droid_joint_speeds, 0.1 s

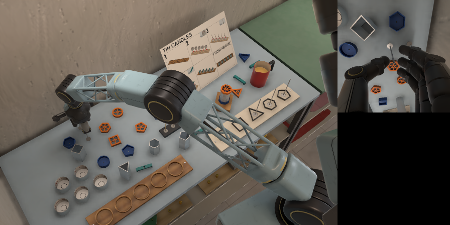R joints -35 62 -2 61 -3 51 34, 818 489 127, 13 0 -99, 99 4 13, 17, tips 0 -21 176, 30 19 178, 0 19 178, -30 19 178. Torso joints 620. Base. Camera -69 531 1349, 52 -27 -81, -46 -89 0

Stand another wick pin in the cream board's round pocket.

[0.01, 0.13, 0.00, -0.01, 0.00, -0.12, 0.00, 0.91, 0.000, 0.000, 0.000, 0.000, 0.000, 0.000, 0.000, 0.000, 0.000, 0.000, 0.000, 0.000, 0.000, 0.000, 0.000, 0.00]
